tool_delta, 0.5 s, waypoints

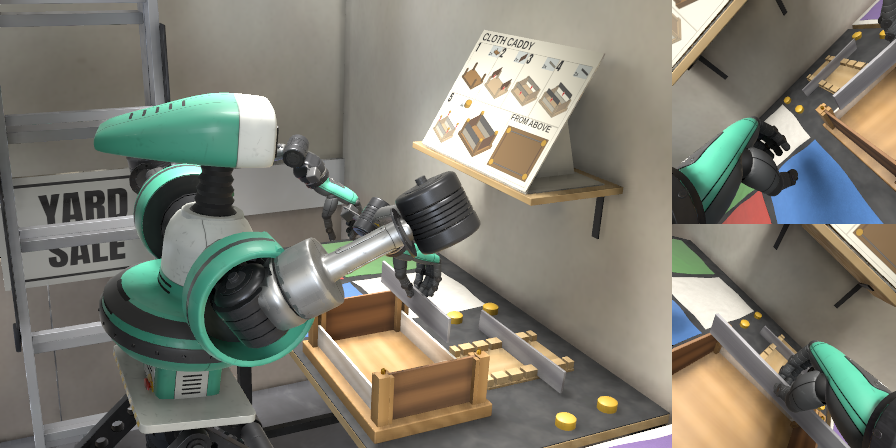R 166 655 1450, 8 99 10, 80 -12 58, 0, tips 17 40 123, 20 56 126, 5 52 124, -13 48 121, -28 51 109. L 25 632 1703, 0 100 0, -97 0 -22, 30, tips 15 -25 125, 21 -70 126, 4 -70 125, -13 -69 121, -28 -72 109. Base. Camera 1660, 1 34 94, 100 -2 0

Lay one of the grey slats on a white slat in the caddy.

R540367498501500500500t499532483i500477489m500491495r501497498l500501500 L500500500500500500501t500500500i500500500m500500500r500500500l500501500
